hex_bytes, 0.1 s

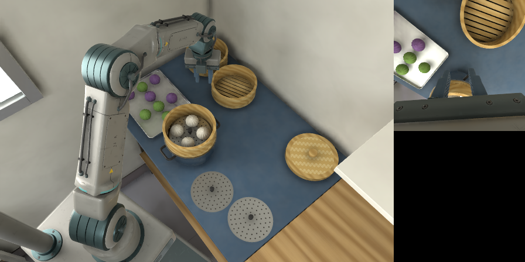R -22 845 713, 0 100 -1, 99 0 -13, 34. Camera 1042, -5 86 51, 100 5 0

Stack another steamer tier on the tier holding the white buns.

8DD81E8CC800800800B20
